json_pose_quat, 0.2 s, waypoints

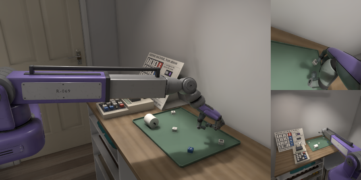R 794 -211 56, -6 -4 -100, 80 -60 -2, 16, tips 17 23 105, 17 72 105, 6 36 86, -9 31 78, -18 32 70. Base. Camera 163 -818 558, 40 85 -34, 90 -44 -4
{"arm": {"position": [0.794, -0.211, 0.056], "rotation": [0.003, 0.895, 0.445, -0.034], "gripper": 0.016, "thumb": [0.017, 0.023, 0.105], "index": [0.017, 0.072, 0.105], "middle": [0.006, 0.036, 0.086], "ring": [-0.009, 0.031, 0.078], "little": [-0.018, 0.032, 0.070]}, "base": [0.000, 0.000, 0.000]}

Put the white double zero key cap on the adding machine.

{"arm": {"position": [0.817, -0.248, 0.027], "rotation": [0.011, 0.930, 0.365, -0.040], "thumb": [0.017, 0.024, 0.105]}}
